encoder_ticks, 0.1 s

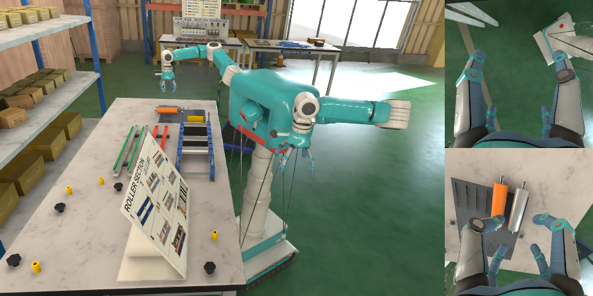R joints 101 125 -111 94 -77 82 -45, 251 -678 989, 1 0 -100, -87 -49 -1, 65, tips 0 -39 124, 39 0 123, 0 39 123, -39 0 123. L joints 96 116 -79 133 -66 92 -41, 274 420 1067, 0 0 -100, 21 -98 0, 126, tips 0 73 123, 73 0 123, 0 -73 123, -73 0 123. Torso joints 425. Base. Camera 978 961 1586, -51 -70 -49, -83 56 6
3193,3472,786,3116,1177,2976,1536,65,0,-39,124,39,0,123,0,39,123,-39,0,123,3142,3370,1153,3561,1302,3089,1583,126,0,73,123,73,0,123,0,-73,123,-73,0,123,425,0,0,2048

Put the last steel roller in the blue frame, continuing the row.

3179,3466,788,3114,1181,2962,1633,66,0,-40,124,40,0,124,0,40,124,-40,0,124,3142,3371,1154,3562,1302,3090,1583,126,0,73,123,73,0,123,0,-73,123,-73,0,123,425,1,0,2048
